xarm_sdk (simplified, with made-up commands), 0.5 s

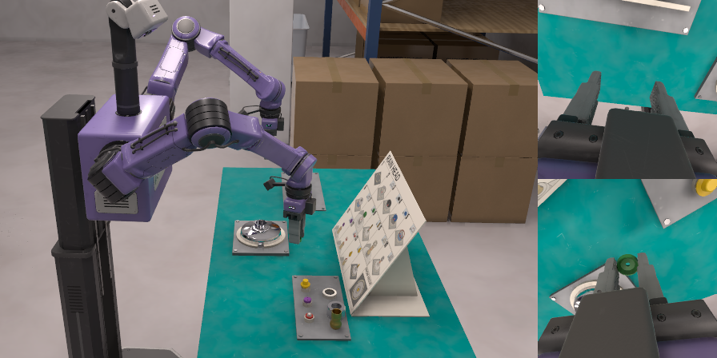R 509 -106 90, 1 0 -100, -32 -95 0, 27. L 418 327 157, 0 0 -100, 0 -100 0, 66. Base. Camera 473 -1591 937, -3 91 -42, 100 4 2
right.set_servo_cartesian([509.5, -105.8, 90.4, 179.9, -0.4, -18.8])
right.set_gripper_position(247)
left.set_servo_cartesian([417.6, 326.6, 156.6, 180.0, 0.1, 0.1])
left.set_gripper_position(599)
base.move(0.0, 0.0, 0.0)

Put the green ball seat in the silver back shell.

right.set_servo_cartesian([423.3, 3.0, 89.1, 180.2, 0.1, -3.1])
right.set_gripper_position(200)
left.set_servo_cartesian([417.4, 326.4, 156.7, 179.9, -0.1, 0.0])
base.move(-0.1, 0.0, 0.0)
